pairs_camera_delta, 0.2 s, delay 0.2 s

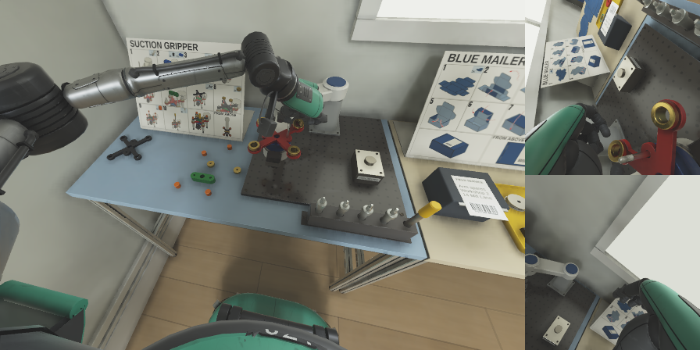R 289 -245 156, 3 60 80, 19 -79 59, 96, tips 15 -12 123, 21 106 124, 4 106 125, -13 107 122, -28 104 102. L 93 -136 503, -3 13 99, -100 -7 -2, 24, tips 16 -20 107, 17 -74 108, 6 -43 74, -10 -40 66, -22 -39 60. Base. Head 11 45. Camera 482, -3 -60 -80

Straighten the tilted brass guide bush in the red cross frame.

R: position x=+0 y=+0 z=+0 | L: position x=+0 y=+1 z=+13 rotation rx=+0.2 ry=+0.5 rz=+0.2 grip=-7 thumb thumb_x=+0 thumb_y=-3 thumb_z=+0 index index_x=+1 index_y=+8 index_z=+0 middle middle_x=+0 middle_y=+0 middle_z=+0 ring ring_x=-1 ring_y=+0 ring_z=+0 little little_x=+0 little_y=+0 little_z=+0 | base forward=+0 left=+0 turn_left=+0.0
